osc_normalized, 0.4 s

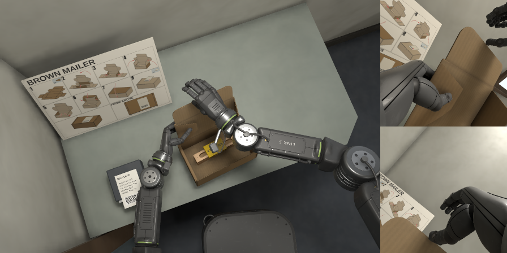R 605 248 1062, 54 51 -67, 56 38 74, 45, tips 13 10 105, 17 67 105, 3 67 106, -11 68 102, -23 70 92. L 539 260 915, 38 -91 -17, -92 -39 1, 3, tips 13 -32 103, 14 -48 104, 3 -46 101, -10 -45 101, -23 -48 92. Base. Camera 321 278 2092, 18 -2 -98, -8 -100 1

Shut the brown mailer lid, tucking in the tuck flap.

[0.009, 0.066, 0.114, 0.054, -0.188, -0.061, -0.08, 0.003, -0.003, 0.000, 0.000, 0.000, 0.000, 0.000, 0.000, 0.000, 0.000, 0.000, 0.000, 0.000, 0.000, 0.000, 0.000, 0.000, 0.000, 0.000, 0.000, 0.000, 1.00, 0.000, -0.027, -0.012, 0.000, 0.000, 0.000, 0.003, 0.004, 0.006, 0.000, 0.000, 0.000, 0.000, 0.012, -0.001, 0.000, 0.000, 0.000]
